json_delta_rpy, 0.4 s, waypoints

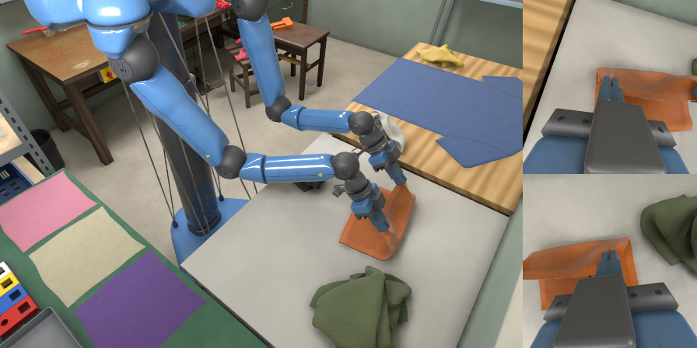R 689 25 238, 62 8 -78, 13 -99 0, 4. L 661 219 244, 72 2 -69, 2 -100 0, 3. Base. Camera 780 -615 1047, -44 53 -72, 79 61 -3

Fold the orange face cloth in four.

{"right": {"position": {"x": -20.1, "y": -2.3, "z": -11.1}, "rotation": {"roll": 0.0, "pitch": 1.5, "yaw": 1.1}, "grip": 0.00}, "left": {"position": {"x": -24.0, "y": -1.9, "z": -11.0}, "rotation": {"roll": -0.2, "pitch": 0.6, "yaw": 1.7}, "grip": 0.02}}
